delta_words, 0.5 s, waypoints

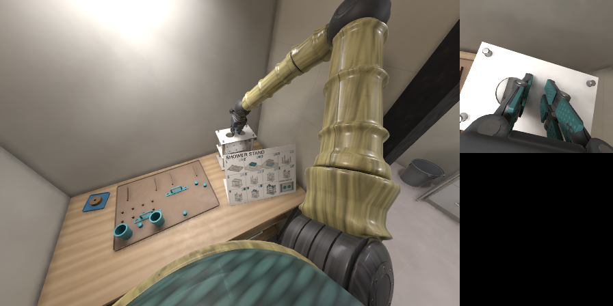R 35 574 818, -14 91 40, 95 0 32, 25. Base. Head -36 43. Camera 828, 0 68 73, 100 0 0

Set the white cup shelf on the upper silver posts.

R down 13 near 1 tipaway 0 close 14 B500500500 E501500
